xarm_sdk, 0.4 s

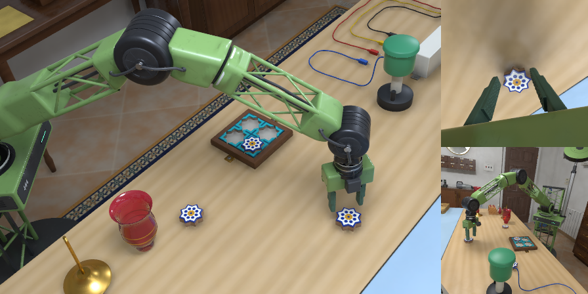R 1062 -235 40, 0 0 -100, 98 21 0, 59. Base. Camera 896 -1097 1098, -10 72 -69, 99 1 -13
arm.set_servo_cartesian([1061.7, -234.6, 40.3, -179.8, 0.2, 102.2])
arm.set_gripper_position(483)
base.move(0.0, 0.0, 0.0)

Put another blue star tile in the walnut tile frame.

arm.set_servo_cartesian([1060.4, -234.3, 16.9, -179.8, 0.2, 101.7])
arm.set_gripper_position(303)
base.move(0.1, 0.2, 0.0)
